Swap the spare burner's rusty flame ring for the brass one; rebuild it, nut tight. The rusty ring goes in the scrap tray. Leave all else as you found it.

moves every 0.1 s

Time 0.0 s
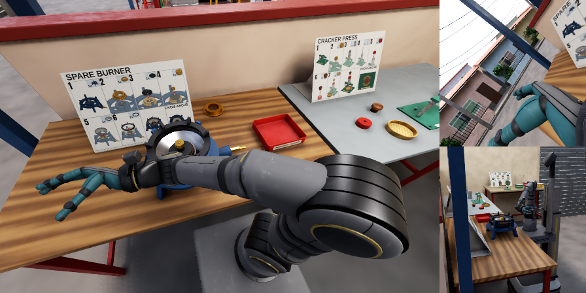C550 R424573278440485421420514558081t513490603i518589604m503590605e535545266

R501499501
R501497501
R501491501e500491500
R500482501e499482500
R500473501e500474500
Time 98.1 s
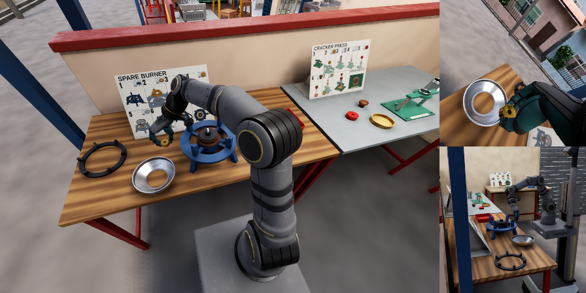C550 R448614346501600500403501474022t513521604i518556606m503555605e520552296

R453544465500522501500
R465557473500522501500
R476566482500521501500
R487568490500519501500
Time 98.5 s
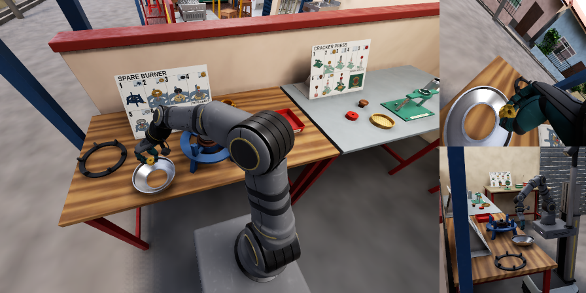C550 R435629337500600500400500497022t513521604i518556606m503555605e516552294

R495565495500516500500
R499555498500512500500
R501545500501508500500
R501534501501505500500
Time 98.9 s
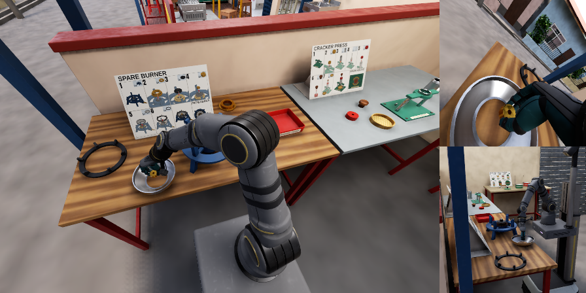C550 R434648335500600500401500512022t513521604i518556606m503555605e513555300

R501526501
R501516500
hold
R501503500
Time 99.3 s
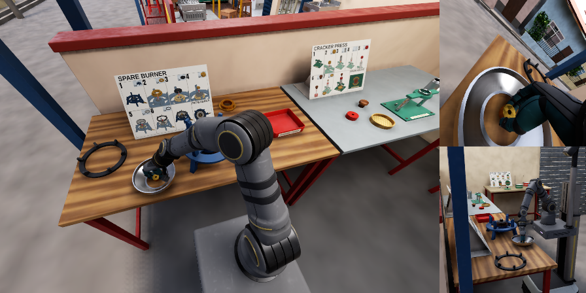C550 R434654336500600500401500514022t513521604i518556606m503555605e512558303

hold
hold
hold
Rt502516496i500488497m500496499
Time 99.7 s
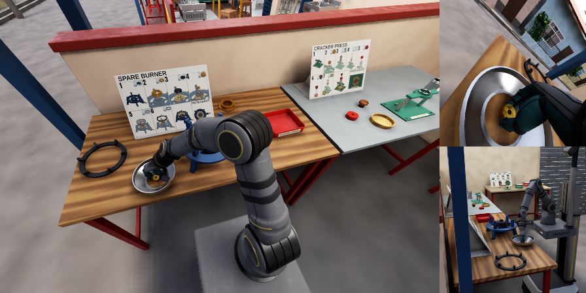C550 R434655336500600500401500514022t513521604i518556606m503555605e512558303

Rt500505499i500496499m500498500
Rt500499500i500501500m500501500
Rt500499500i499501500
Rt500499500i499502500m500502500
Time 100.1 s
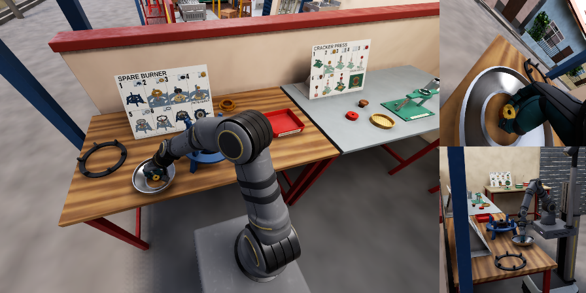C550 R434655336500600500401500514026t513519605i518558606m503557605e512558303

Rt500498500i500502500m500503500
Rt500495499i500507499m500506499
Rt500492500i500508499m500508500
Rt500495500i500506499
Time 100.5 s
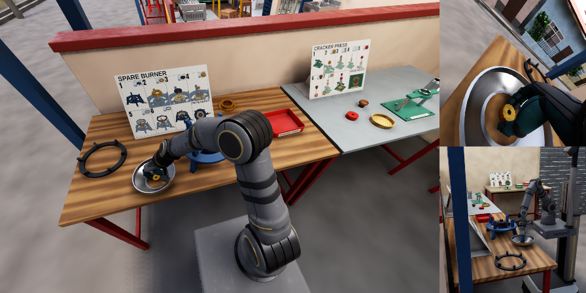C550 R434655336500600500401500514039t513513604i518565605m503563605e512558303

Rt500498500
R501498500
R501488500t500501500
R501476500499501500500
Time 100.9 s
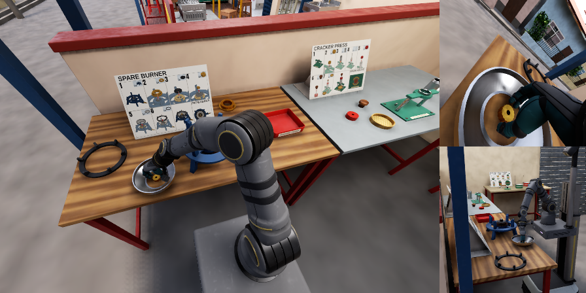C550 R434653336500600500401500514041t513513604i518566605m503566606e512558303

R501464501497504502500
R501455501494508504500i500499500
R503448503490514506500
R505445505488517507500
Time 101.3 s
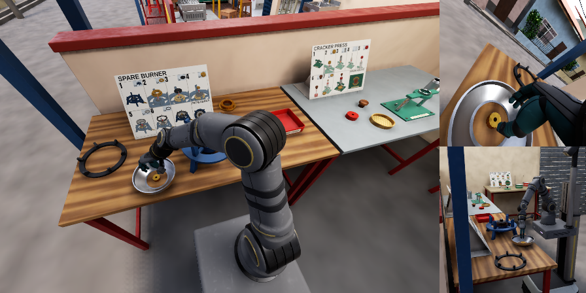C550 R434640336496600494403497524040t513513604i518566605m503566606e515553296

R509446507486520508500
R513449510485521509500
R518455514485521509500
R522460517485521509500
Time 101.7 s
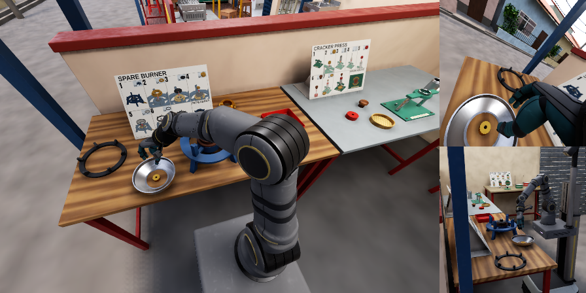C550 R438624338484597481411494545040t513513604i518565605m503566606e520549288

R527467520485521509500
R532472523485521509500
R537479527485521509500
R542484530485521509500
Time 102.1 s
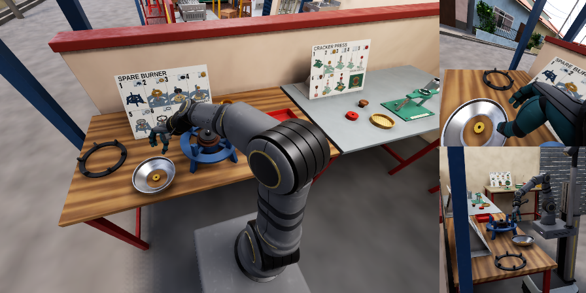C550 R447616345469591471424495565040t513513604i518565605m503566606e523547284

R546490534485521509500
R550495536486519508500
R549498535494511502500
R547499534503502495500
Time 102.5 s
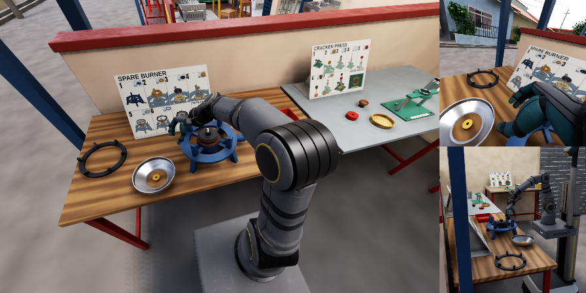C550 R461614355458585467437499578040t513513604i518565605m503566606e526547284

R544498532511494489500
R543498531515490486500
R542499531517488484500
R541499530517488483500
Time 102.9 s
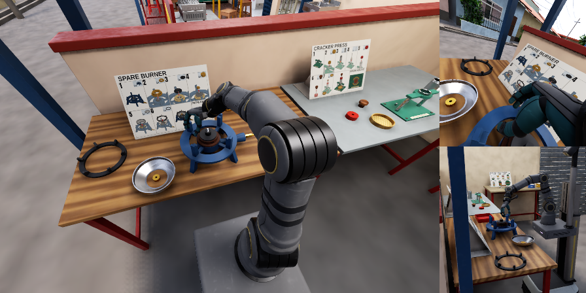C550 R475613365473594478429497571040t513513604i518565605m503566606e527548287

R539500529517487483500
R536503526516488484500
R529508521515489486500
R520513514513490488500
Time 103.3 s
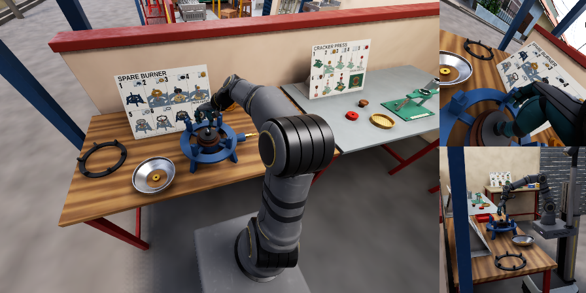C550 R486615373491599492421498561040t513513604i518565605m503566606e528549290

R511514508510492490500
R506514504508494493500
hold
hold
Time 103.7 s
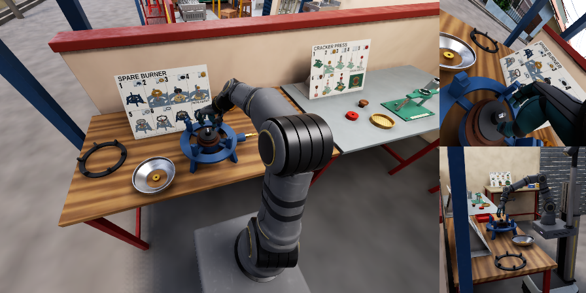C550 R488619375499600500417499556040t513513604i518565605m503566606e528549290

R500502500501500499500
hold
hold
hold
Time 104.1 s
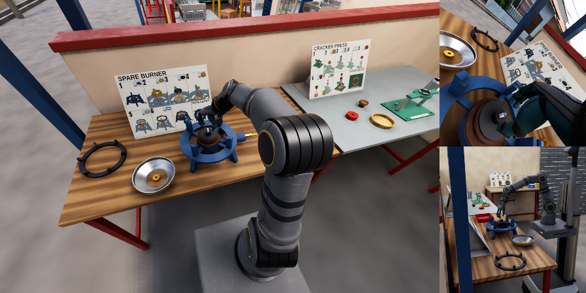C550 R488619375500600500417500556040t513513604i518565605m503566606e528549290

R501509501
R501517501
R501522501
R500521500
